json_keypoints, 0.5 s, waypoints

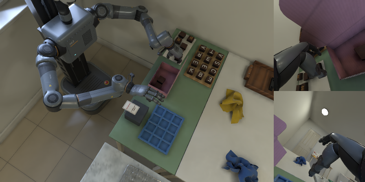R 723 -42 245, 85 14 -50, 50 7 86, 96, tips 17 -13 122, 29 106 123, 6 107 125, -18 107 121. L 632 337 109, -10 18 -98, -95 -31 4, 37, tips 17 -9 124, 27 -83 125, 6 -44 75, -13 -40 66. Base. Camera 847 -447 1197, -22 36 -91, 79 61 5
{"right": {"points": [620.3, -58.8, 305.1, 693.8, -46.5, 194.7, 751.5, -38.2, 295.0], "thumb": [16.9, -12.7, 121.9], "index": [29.1, 106.0, 123.5], "middle": [5.6, 107.0, 124.6], "ring": [-18.0, 106.9, 121.1]}, "left": {"points": [644.0, 315.9, 226.3, 604.6, 328.2, 110.1, 659.0, 345.9, 107.6], "thumb": [16.8, -9.5, 123.7], "index": [26.8, -82.7, 125.2], "middle": [5.6, -43.8, 74.6], "ring": [-13.1, -40.3, 66.4]}, "base": [0.0, 0.0, 0.000]}

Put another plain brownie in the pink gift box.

{"right": {"points": [620.2, -58.6, 305.2, 693.8, -46.3, 194.7, 751.5, -38.0, 295.0], "thumb": [16.8, -12.7, 121.9], "index": [29.1, 105.9, 123.5], "ring": [-18.0, 106.8, 121.1]}, "left": {"points": [626.2, 473.4, 179.5, 586.7, 484.9, 63.2, 640.3, 504.6, 61.0], "thumb": [17.0, -10.6, 123.8], "index": [26.9, -82.1, 125.2], "middle": [5.6, -43.9, 74.3], "ring": [-13.2, -40.5, 66.1]}}
